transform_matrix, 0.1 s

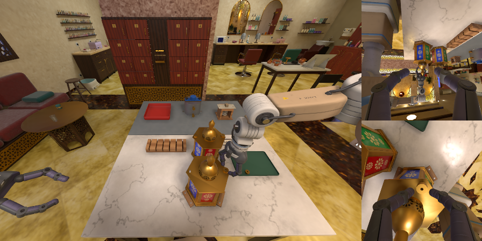R 348 -255 213, 0 5 -100, -96 -29 -2, 29, tips 0 -23 146, 0 22 147. L 304 328 320, 9 -82 -57, 99 11 0, 49, tips 0 33 146, 0 -32 147. Base. Camera 100 -12 705, 77 -12 -63, -15 -99 0
right matrix: 0.294 -0.956 0.004 0.348 -0.955 -0.293 0.049 -0.255 -0.045 -0.018 -0.999 0.213; gripper: 0.029; thumb: 0.000 -0.023 0.146; index: 0.000 0.022 0.147
left matrix: -0.064 0.994 0.092 0.304 0.567 0.112 -0.816 0.328 -0.822 0.000 -0.570 0.320; gripper: 0.049; thumb: 0.000 0.033 0.146; index: 0.000 -0.032 0.147
base: 0.000 0.000 0.000

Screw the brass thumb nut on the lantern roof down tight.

right matrix: 0.690 -0.724 0.006 0.348 -0.723 -0.689 0.055 -0.255 -0.035 -0.042 -0.998 0.213; gripper: 0.028; thumb: 0.000 -0.022 0.146; index: 0.000 0.023 0.147
left matrix: -0.064 0.994 0.092 0.304 0.567 0.112 -0.816 0.328 -0.821 0.000 -0.571 0.320; gripper: 0.050; index: 0.000 -0.033 0.146
